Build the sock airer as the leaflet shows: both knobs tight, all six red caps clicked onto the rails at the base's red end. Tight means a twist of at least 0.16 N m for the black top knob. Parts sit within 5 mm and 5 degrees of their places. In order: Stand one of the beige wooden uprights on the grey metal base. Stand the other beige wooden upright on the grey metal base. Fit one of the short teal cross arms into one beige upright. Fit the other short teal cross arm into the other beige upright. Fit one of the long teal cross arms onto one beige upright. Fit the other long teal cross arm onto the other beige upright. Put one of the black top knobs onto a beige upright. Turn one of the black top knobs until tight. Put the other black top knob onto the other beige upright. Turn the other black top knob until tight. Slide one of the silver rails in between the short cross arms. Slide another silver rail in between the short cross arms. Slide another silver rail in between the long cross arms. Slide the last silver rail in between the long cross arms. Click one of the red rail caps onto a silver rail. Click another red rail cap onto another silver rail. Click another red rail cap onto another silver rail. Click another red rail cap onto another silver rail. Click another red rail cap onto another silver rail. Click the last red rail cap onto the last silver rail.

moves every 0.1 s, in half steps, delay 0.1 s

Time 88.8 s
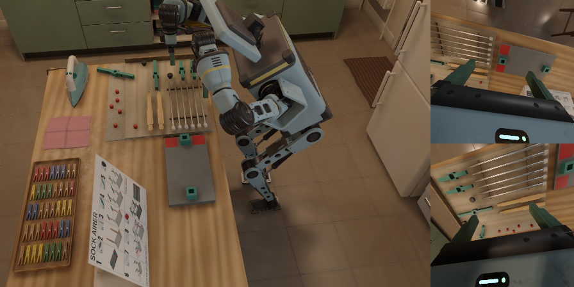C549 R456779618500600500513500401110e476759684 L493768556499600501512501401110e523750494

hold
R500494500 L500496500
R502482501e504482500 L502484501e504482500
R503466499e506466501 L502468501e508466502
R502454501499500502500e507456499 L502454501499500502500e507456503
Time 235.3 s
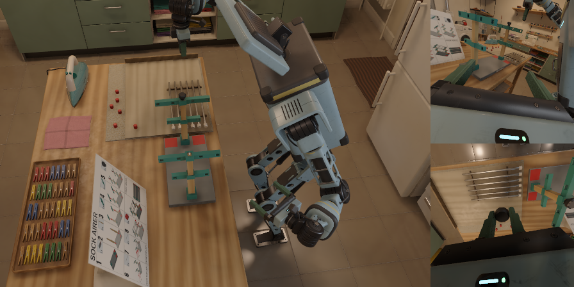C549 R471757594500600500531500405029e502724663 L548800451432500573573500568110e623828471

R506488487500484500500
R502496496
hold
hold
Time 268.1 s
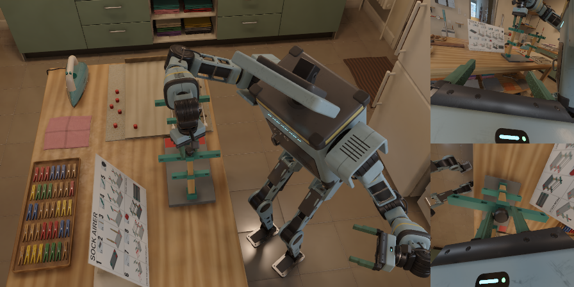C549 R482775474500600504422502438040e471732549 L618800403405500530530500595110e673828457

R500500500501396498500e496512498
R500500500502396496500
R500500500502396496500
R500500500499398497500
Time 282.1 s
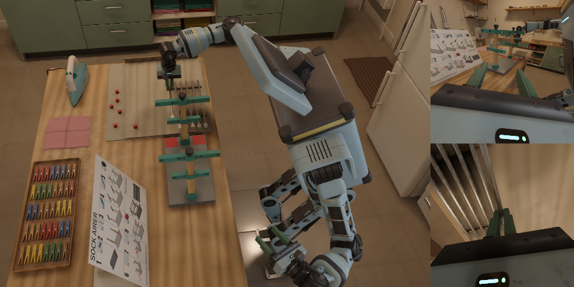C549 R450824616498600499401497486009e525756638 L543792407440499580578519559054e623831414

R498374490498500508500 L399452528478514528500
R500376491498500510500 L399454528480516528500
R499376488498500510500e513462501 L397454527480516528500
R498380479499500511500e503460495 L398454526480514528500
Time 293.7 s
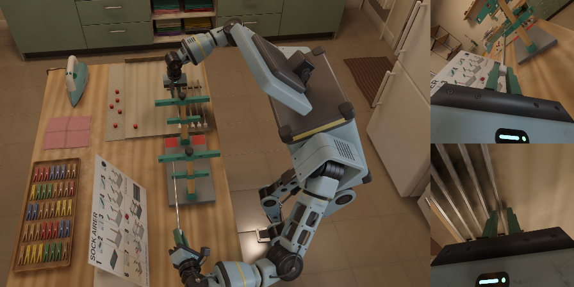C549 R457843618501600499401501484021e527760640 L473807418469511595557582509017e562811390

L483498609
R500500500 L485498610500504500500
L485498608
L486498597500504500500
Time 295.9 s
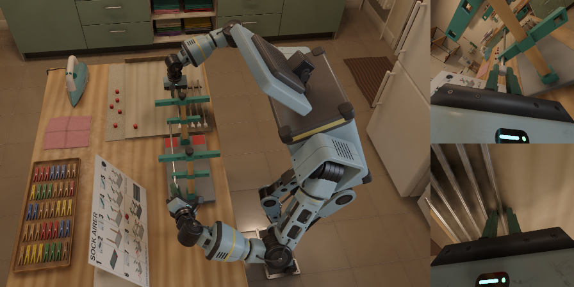C549 R457845618501600499401500483021e526762639 L467806462468511594557582510017e558823406

L499500511
L499500511
L498500510
L498500510
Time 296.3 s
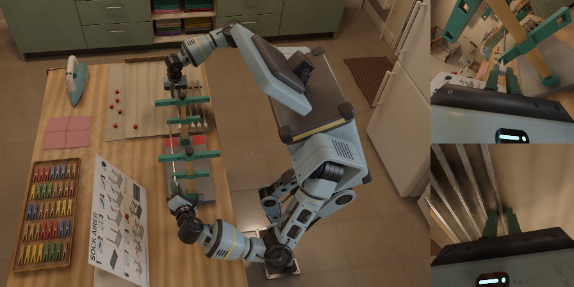C549 R457845618501600499401500483021e526762639 L467806464468511594557582510017e558824406

L497500512
L499498513
L499498511
L498500510
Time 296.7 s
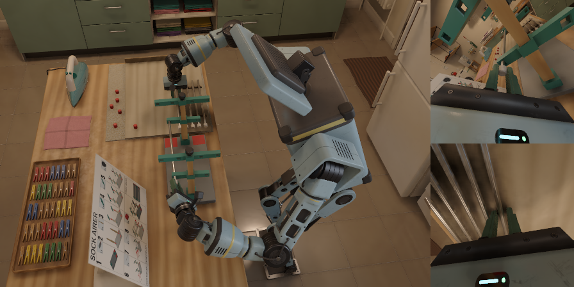C549 R457845618501600499401500483021e526762639 L466806466468511594557582510017e557824407

L498500510
L498500510
L499498511
L499498511
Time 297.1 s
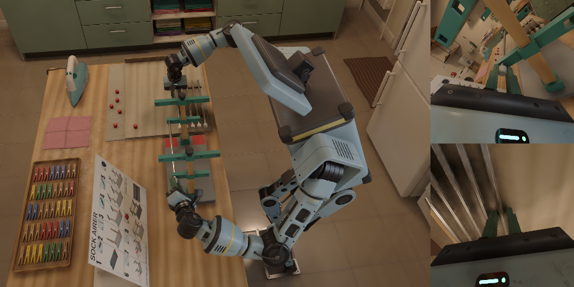C549 R457845618501600499401500483021e526762639 L466806468468511594557582510017e557824408

L498500508
hold
L499500502
hold
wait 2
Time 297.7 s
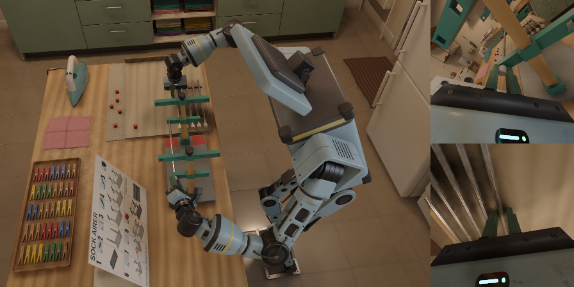C549 R457845618501600499401500483021e526762639 L466806470468511594557582510017e556824409

R500500500500500500479 L500500500500500500521
hold
hold
L500500500
hold
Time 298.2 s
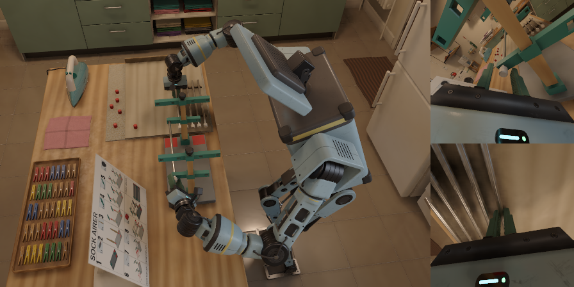C549 R457845618501600499401501483009e526762639 L466806470468511594557582510037e556824409

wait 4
R498500499
hold
hold
R498474499 L509498476
R496444498 L518490447
R491412496498500504500 L531470424
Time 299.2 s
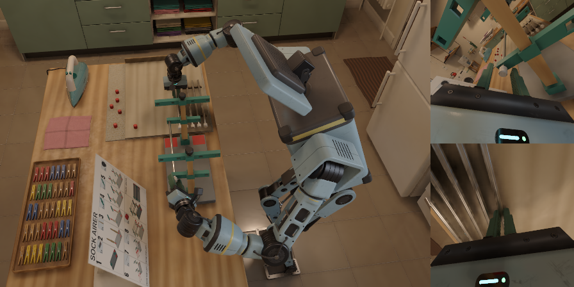C549 R457843618501600499401501484009e527761639 L466806468468511594557582510038e557824408

R487392494498500504500 L540450417
R479382493499500506500 L547432418
R472380489498500508500e495456496 L549420422
R468380488498502508500 L549418423
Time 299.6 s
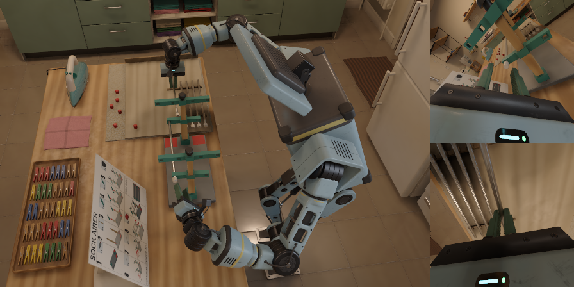C549 R454821617497600499401497483009e529755641 L475796451467511594556582510038e563820397

R468378488498502508500 L549416422
R470380484500500509500 L549414422498502499500
R472382480499500511500 L549416423
R477384465499500511500 L545418426
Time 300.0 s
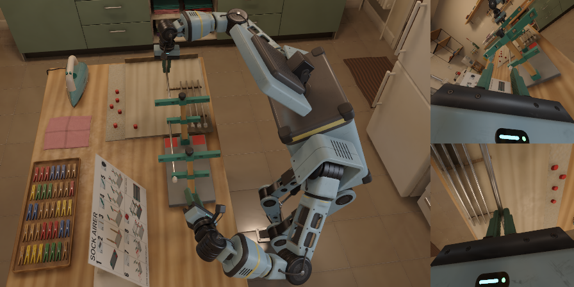C549 R447795614490599498402490484009e527747638 L485778434468512594557582509038e569811386

R487392448499500513500 L542428433
R498406424499500513500e494458480 L533442447500500500500
R511426406499500513500e496458480 L523462464
R522450391497500512500 L510480483
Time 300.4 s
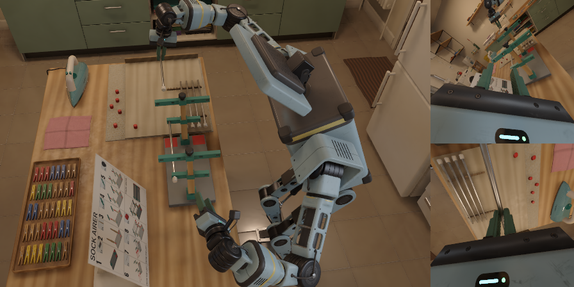C549 R444772603481598497403481484009e524738633 L495762420468512594557582508038e572802379

R531472384497500512500 L503496495
R534488384497500512500
R538496383497500512500
R539500382498500510500e485476471
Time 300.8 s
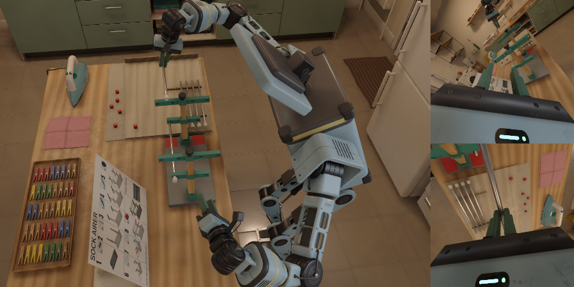C549 R450764579472596496405472485009e523733630 L496760418468512594557582508038e573801378

R540500380498500510500
R540500380498500510500
R540500384498500510500
R540500384498500510500e473468439
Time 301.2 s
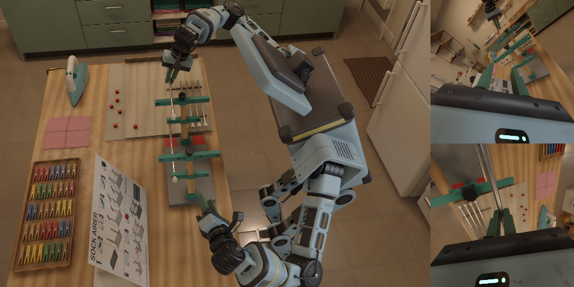C549 R459764553464593495408464486009e518728622 L496760418468512594557582509038e573801378

R541500382498500510500e475462429
R539500382497500512500
R539500382497500512500
R539498382498500510500
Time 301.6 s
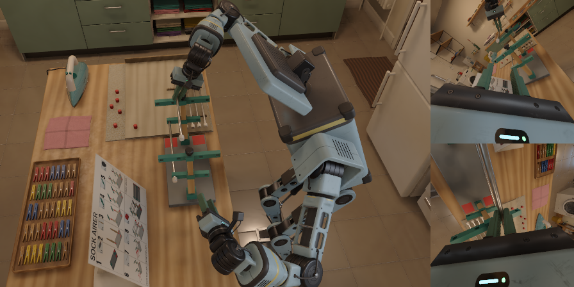C549 R468764528457590494411456486009e512720606 L496760418468512594557582508038e573801378

R541498382498500510500e487470399
R541500382498500510500e494472394
R540500384497500512500e500476390
R539498388498498510500e506482392
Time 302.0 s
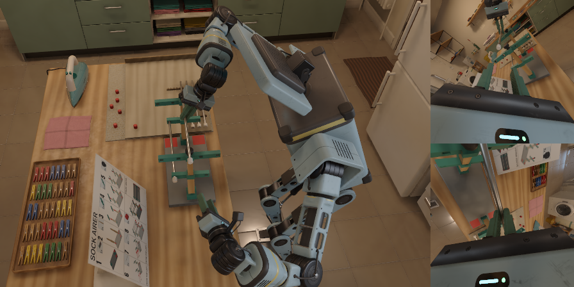C549 R477764503450586493415450487009e509714584 L496760418468512594557582508038e573801378

R534498399498498510500
R527500422498500508500 L500500500
R519500445499500506500
R510498474
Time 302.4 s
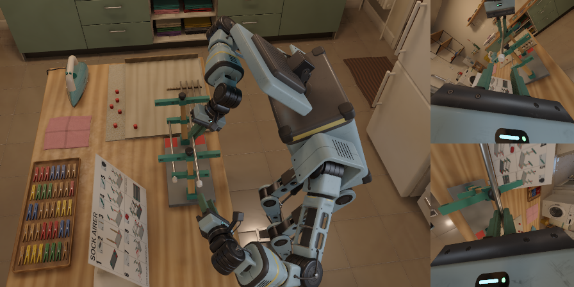C549 R484764481444583492418444488009e511712563 L496760418468512594557582509038e573801378

R503498493
R500500500
hold
hold
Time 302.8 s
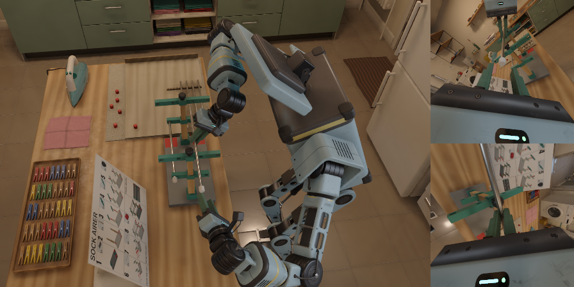C549 R485764478443582492419443488009e512712560 L496760418468512594557582508038e573801378

hold
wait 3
L492502523502500501500
L486506544504500500500
L483506552504502500500
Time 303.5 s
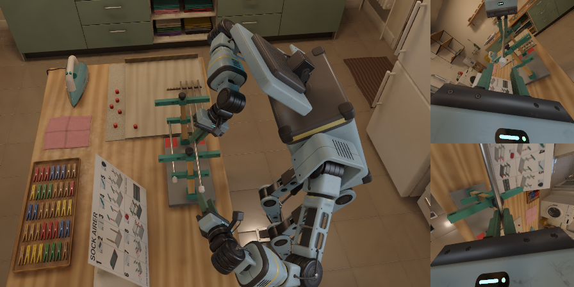C549 R486764478443582492419443488009e512712560 L495760419468511594556582509038e572801378

L486506544
L493502525502500501500
L498500508
hold
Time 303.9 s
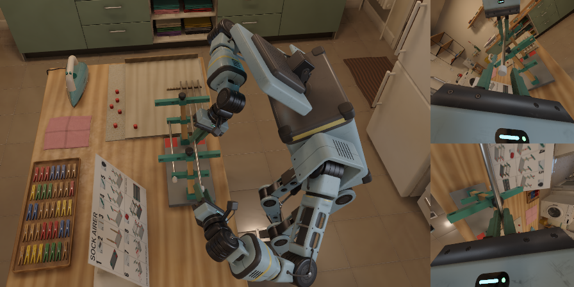C549 R485764478443582492419443488009e512712560 L492761428469509595556582510038e570804381

hold
L500502500500500500462
hold
L500500500
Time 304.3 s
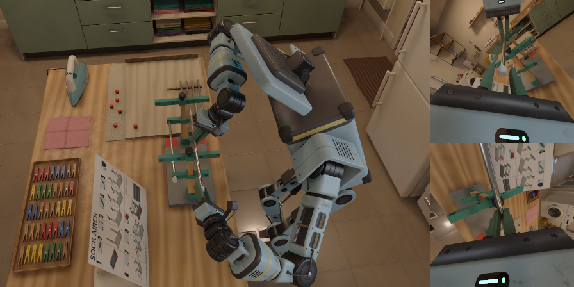C549 R485764478443582492419443488009e512712560 L492761429469509595556582511024e570804381

hold
hold
hold
R500500500500500500514
R500500500500500500512
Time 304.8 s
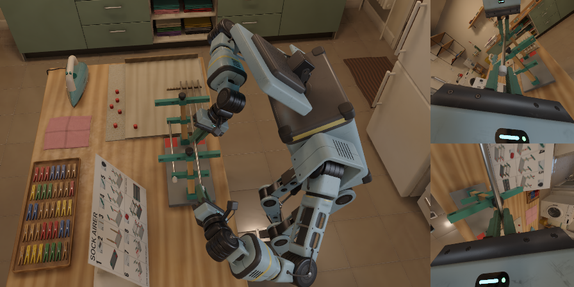C549 R485764478443582492419443488009e512712560 L492761429469509595556582511017e570804381

hold
hold
R507488503 L502500486
R520468509 L504502462
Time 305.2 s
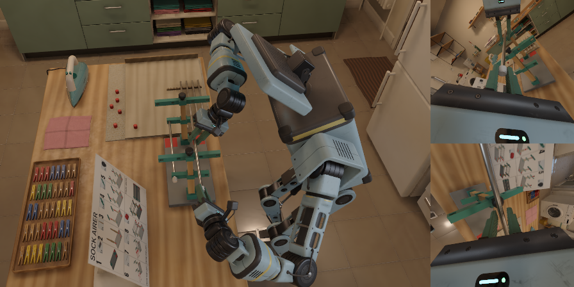C549 R486764478443582492419443488021e512712560 L492761428469509595556582510017e570804381

R518462537e495498540 L509502434
R501476580e483510580 L513504409
R480492614499500497500e486514612 L514506394
R473496624500500496500e496514624 L516508389498500499500
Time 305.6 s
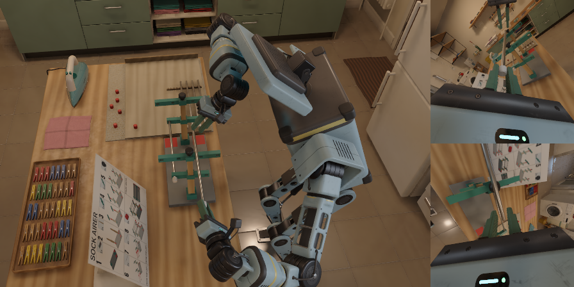C549 R487758489443582491419442488021e511711569 L495762412469509595556582511017e572802379

R474498627502500492500e504520625 L519522396
R477500626502500490500 L520548414
R478504624503500488500 L517574448
R477504626503502488500 L513590482
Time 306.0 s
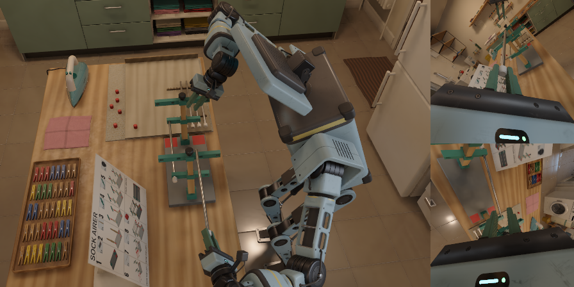C549 R482758516448585491416447487021e511715596 L499770392469510594556582510017e575798376

R476508628503502488500e535538606 L511598501
R478518624502500486500e540542600 L513598506
R480530621502500486500 L513596506
R479542616502500486500 L512594508e524530515
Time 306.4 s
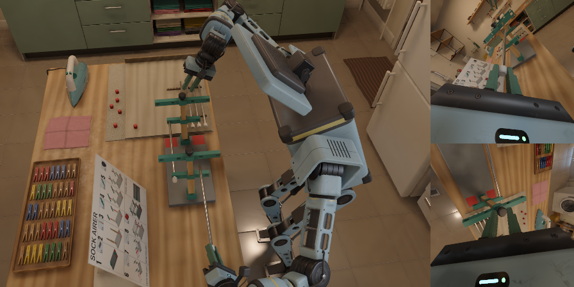C549 R477760543456590493411456487021e518724619 L501790392468510594556582510017e580806379

R478556613503500484500 L510582507e525516507
R482566606503500484500 L507562503e517510506
R483576603503502484500 L504540502
R484584596503502484500 L502518501
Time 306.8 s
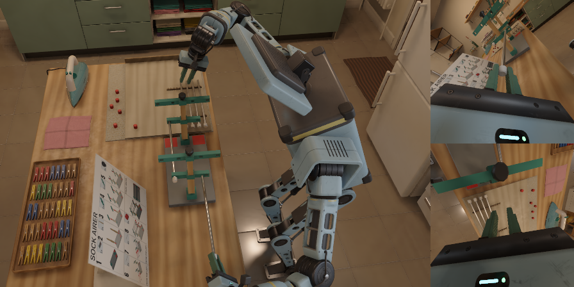C549 R473773567467594494407466486021e527737635 L503806393468510594556582510017e585810382

R485590590503500484500
R487592586503500484500
R487594586503500484500
R487594586503500484500e524530515
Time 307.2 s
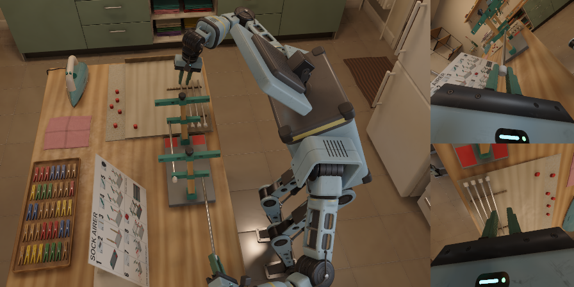C549 R470792587479598496403479486021e534748643 L503807393468510594557582510017e585811382

R485592585503500484500e516522512
R487590585503502484500
R488588583505502485500
R487586580504500486500
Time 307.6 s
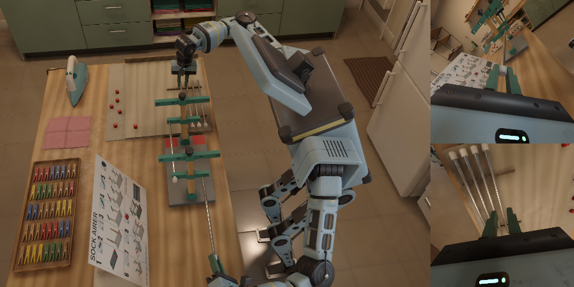C549 R467812605492600498401491486021e538754646 L503807393468510594557582510017e585811382

R489572567501500487500
R493554549502500492500
R496532529502500496500
R499512513501500498500
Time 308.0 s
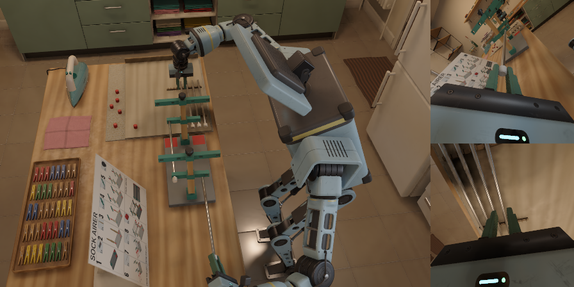C549 R465826618500600499401500486021e536758646 L503807393468510594557582510017e585811382

hold
hold
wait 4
L502500501
L506498501
